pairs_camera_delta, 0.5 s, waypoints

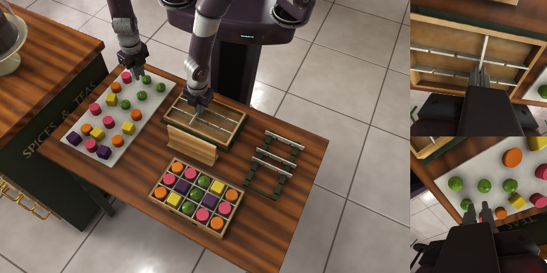R -244 -228 1110, 0 52 85, -68 62 -38, 16. L -22 -97 1111, 2 50 86, -88 -41 26, 3. Base. Camera 939, 0 -52 -85

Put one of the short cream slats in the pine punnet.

R: position x=+0 y=+0 z=+0 rotation rx=-0.1 ry=+0.0 rz=+0.0 | L: position x=+1 y=+6 z=+12 rotation rx=-1.7 ry=-1.1 rz=+0.6 grip=-3 | base forward=+0 left=+0 turn_left=+0.0
